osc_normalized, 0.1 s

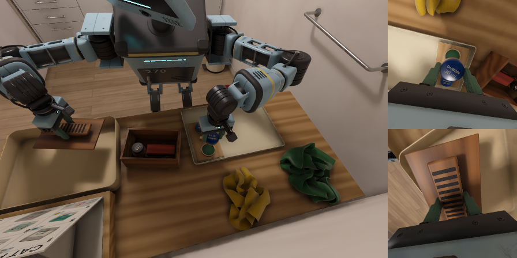R 411 -377 941, 2 1 -100, 99 -11 2, 50. L 486 162 931, 0 0 -100, 12 -99 0, 53. Base. Camera 815 31 1519, -53 9 -84, 11 99 4

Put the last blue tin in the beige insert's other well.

[0.000, 0.000, 0.000, 0.000, 0.000, 0.000, 0.28, 0.001, 0.000, -0.020, 0.000, 0.000, 0.000, 0.17, 0.000, 0.000, 0.000]
